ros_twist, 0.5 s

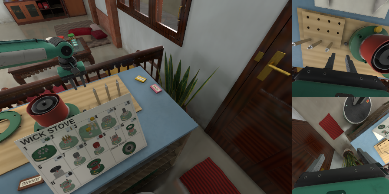R 390 -427 543, 0 0 -100, 0 100 0, 110. L 644 342 214, 1 0 -100, -51 86 0, 34. Base. Head 0 47. Camera 135 -1 678, 68 0 -73, 0 -100 0

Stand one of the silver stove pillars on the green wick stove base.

right_twist: {linear: {x: -0.001, y: -0.001, z: 0.000}, angular: {x: 0.00, y: 0.00, z: 0.00}}
right_gripper: {position: 0.110}
left_twist: {linear: {x: 0.059, y: -0.082, z: -0.028}, angular: {x: 0.00, y: 0.00, z: 0.00}}
left_gripper: {position: 0.034}
cmd_vel: {linear: {x: 0.000, y: 0.000}, angular: {z: 0.000}}
head: {pan: 0.00, tilt: 0.00}
